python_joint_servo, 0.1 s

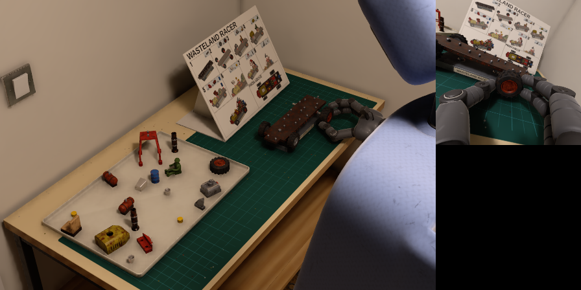R joints 59 80 -112 95 41 -2 150, 770 -639 47, 96 20 -20, 26 -90 34, 48, tips 0 -35 176, 15 35 178, -15 35 178. Torso joints 790. Base. Camera -299 648 1151, 63 -50 -59, -62 -78 -1
arm.servo_j([1.026, 1.393, -1.958, 1.665, 0.721, -0.037, 2.620])
arm.gripper.move(0.048)
arm.move_thumb(0.000, -0.035, 0.176)
arm.move_index(0.015, 0.035, 0.178)
arm.move_middle(-0.015, 0.035, 0.178)
torso.move(0.790)
base.move(0.000, 0.000, 0.000)

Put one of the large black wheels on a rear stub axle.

arm.servo_j([1.022, 1.383, -1.955, 1.656, 0.734, -0.037, 2.622])
arm.gripper.move(0.033)
arm.move_thumb(0.000, -0.014, 0.170)
arm.move_index(0.015, 0.017, 0.174)
arm.move_middle(-0.015, 0.019, 0.174)
